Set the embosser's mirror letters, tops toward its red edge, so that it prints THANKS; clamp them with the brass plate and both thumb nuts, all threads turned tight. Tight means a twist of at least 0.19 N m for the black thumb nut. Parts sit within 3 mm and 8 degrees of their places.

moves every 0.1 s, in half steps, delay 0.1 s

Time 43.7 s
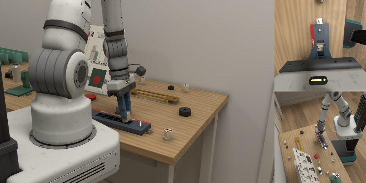C520 R494616509516598491453500412021e474470486

hold
hold
R500502500500502500500
R500504500
R500508500
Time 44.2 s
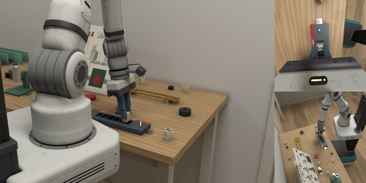C520 R494616509516598491453500412021e474470486

R500510500
R500512500
R500500500
hold
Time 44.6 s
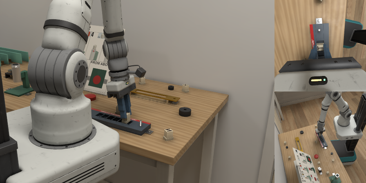C520 R494617509516598491452500412021e475471487

hold
hold
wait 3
R499502502
R500504500
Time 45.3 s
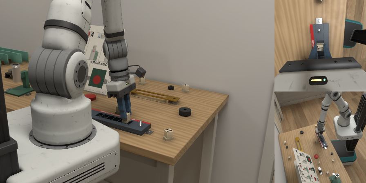C520 R494617509516598491452500412021e475471487

hold
R500504500
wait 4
R501504498
hold
R498504499
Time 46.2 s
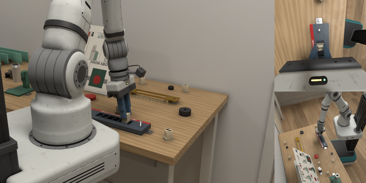C520 R494617509516598491452500412021e475471487

hold
R497504500
hold
R499506502500500503500
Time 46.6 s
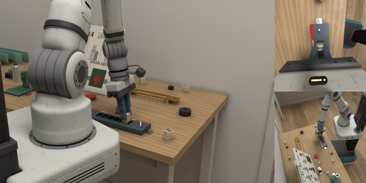C520 R494617509517598491452500412021e474471487

R500506503
R502504504
R503504503
R505504504
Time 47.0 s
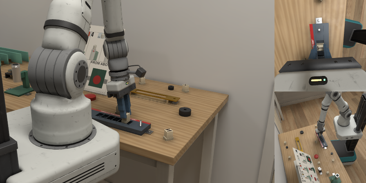C520 R494617509516598491452499412021e475471487

R506504502
R506504499
hold
R504502498
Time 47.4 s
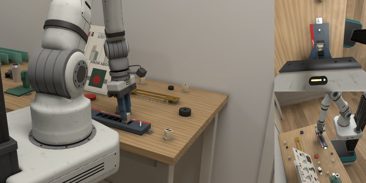C520 R494617509515598491452499412021e475471487

hold
R500504497
R501504498
hold
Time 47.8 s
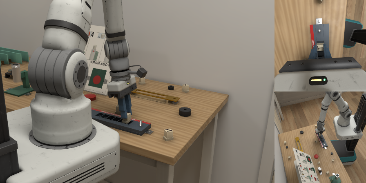C520 R494617509515598491452500412021e475471487

R503506500
hold
R503504500
R500504500
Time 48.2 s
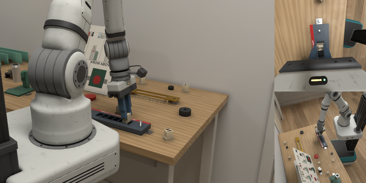C520 R494617509515598491452500412021e475471487

R498504499
R494504498
hold
R493506499
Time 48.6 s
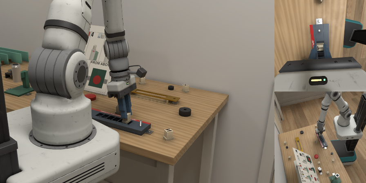C520 R494617509516598491452500412021e475471487

R494506501
R495506503
hold
R501506506
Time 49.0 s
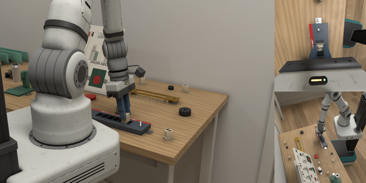C520 R493617509516598491452500412021e474471487

R501506506
R501506508
R504506508
R505504507
